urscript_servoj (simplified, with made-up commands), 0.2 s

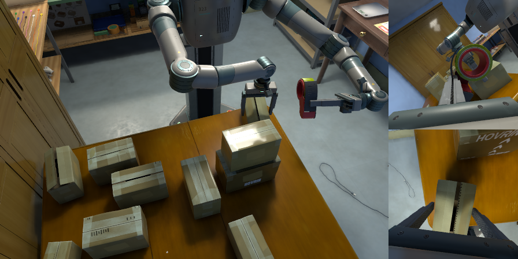R joints 85 3 -99 101 -97 82 -68, 486 106 111, 0 0 -100, -23 -97 0, 119. L joints 54 45 -52 58 -27 98 -126, 620 275 251, -24 -97 0, -83 20 -52, 3. Torso joints 709. Base. Camera 1307 -359 1085, -63 12 -77, 24 97 -4
right: servoj([1.4899, 0.0544, -1.7303, 1.7607, -1.6887, 1.4226, -1.1858])
right: rq_move(18)
left: servoj([0.9485, 0.7936, -0.9098, 1.0188, -0.4704, 1.7111, -2.1974])
left: rq_move(249)
set_torso([0.709])
set_base([0.000, 0.000, 0.0000])

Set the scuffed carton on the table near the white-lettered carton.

right: rq_move(12)
left: servoj([0.9484, 0.7932, -0.9098, 1.0183, -0.4682, 1.7115, -2.1945])
left: rq_move(255)
set_base([0.000, 0.000, -0.0002])
